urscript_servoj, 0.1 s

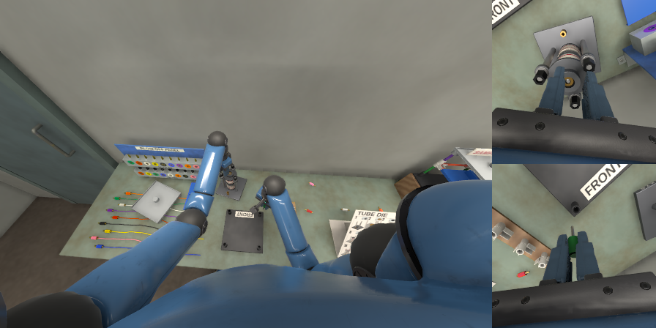R joints -11 -9 126 0 -112 58, 376 -156 176, 9 2 -100, 73 68 8, 13. L joints -22 32 77 0 -109 -32, 578 11 207, 1 0 -100, 81 58 0, 26. Torso joints 785. Base. Camera 103 -14 901, 58 -11 -81, -19 -98 0
servoj([-0.1991, -0.1519, 2.2018, -0.0002, -1.9554, 1.0167]) # right
rq_move(221) # right
servoj([-0.3903, 0.5624, 1.3419, 0.0003, -1.8973, -0.5561]) # left
rq_move(184) # left
set_torso([0.785])
set_base([0.000, 0.000, 0.0000])

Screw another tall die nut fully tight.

rq_move(255) # right
servoj([-0.4064, 0.5605, 1.3525, -0.0035, -1.9073, -0.1217]) # left
